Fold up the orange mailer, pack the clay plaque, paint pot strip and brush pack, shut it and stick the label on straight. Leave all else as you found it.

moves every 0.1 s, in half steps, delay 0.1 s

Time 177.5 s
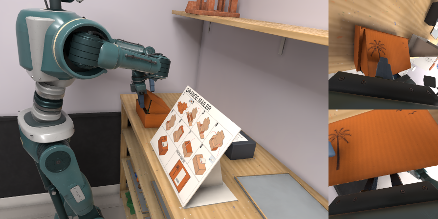C522 R481633579515599505528501404031e498564507 L494618598516582445522443421000e411560618

R502502499 L483532496
R499490498 L486530496
R494476492e507482499 L487530497
R486462465e524474482 L490532498
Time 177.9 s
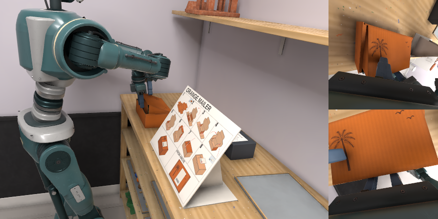C522 R481632578515599505528500404030e498563507 L491623597516582445522443421000e409562619

R479458434 L490532498
R477460413 L493532498
R480464407500498503500 L496530498
R488470404499496506500 L497520500
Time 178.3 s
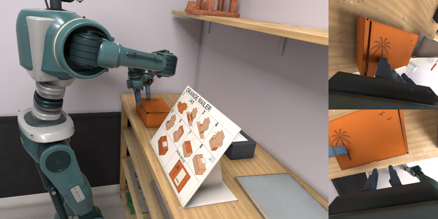C522 R477625567515599505528501404030e505559500 L490629597516582445522443421000e408565618

R495476403499494506500 L500506500500500500507
R496478402501492507500e540482420 L502480506503500497500
R496478402501492507503e536484415 L507462515509500495509e492470512
R498478403501492507500e531488409 L518454524517498486500
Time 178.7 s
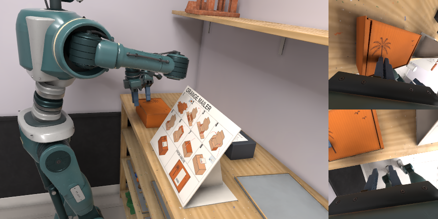C522 R475619547511599507532503405030e514557484 L489630597516582445522443421004e408565618

R498480400502492506500e523488408 L524466529522498479509
R499480402502494506500 L525476534525498477500
R497482409501494507500 L525480536525496477510
R498488442 L525480536525496477500
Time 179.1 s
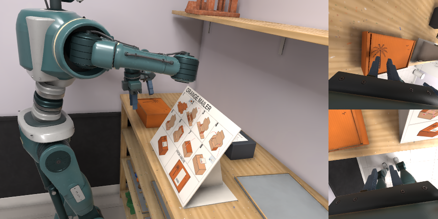C522 R475614524506599510537507407033e520553460 L494622604530587460516454412025e403559622

L522482533523498481500
L515490521515498487500
hold
hold
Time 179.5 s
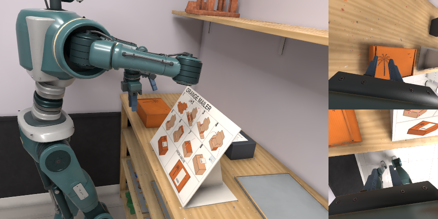C522 R475613519504599509538507408033e520553457 L498619609540587472513465407030e401557623

hold
R500500500
B501499499
B508495490
B520487474
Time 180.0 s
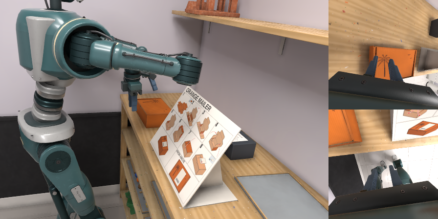C522 R475613519504599509538507408033e521553456 L499619609541587473513465407030e404557623

B530480461
B532478460
B524484470
hold
